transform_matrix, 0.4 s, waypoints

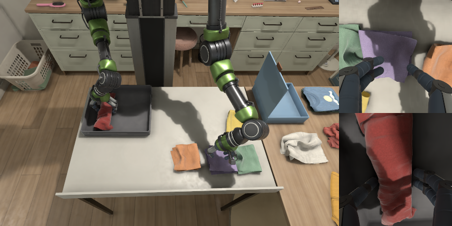R 240 -250 24, 0 0 -100, 0 100 0, 68, tips 0 -43 145, 12 42 146, -12 42 146. L 522 293 64, 2 0 -100, -1 -100 0, 43, tips 0 31 146, 12 -30 147, -12 -30 147. Base. Camera 828 35 868, -55 5 -83, 4 100 3
right matrix: -1.000 0.004 0.003 0.240 0.004 1.000 -0.002 -0.250 -0.003 -0.002 -1.000 0.024; gripper: 0.068; thumb: 0.000 -0.043 0.145; index: 0.012 0.042 0.146; middle: -0.012 0.042 0.146
left matrix: 1.000 -0.007 0.016 0.522 -0.007 -1.000 0.000 0.293 0.016 0.000 -1.000 0.064; gripper: 0.043; thumb: 0.000 0.031 0.146; index: 0.012 -0.030 0.147; middle: -0.012 -0.030 0.147
base: 0.000 0.000 0.000

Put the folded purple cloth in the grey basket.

right matrix: -1.000 0.004 0.002 0.240 0.004 1.000 -0.002 -0.249 -0.002 -0.002 -1.000 0.026; index: 0.012 0.043 0.147
left matrix: 1.000 -0.007 0.016 0.522 -0.007 -1.000 -0.001 0.293 0.016 0.001 -1.000 0.064; gripper: 0.044
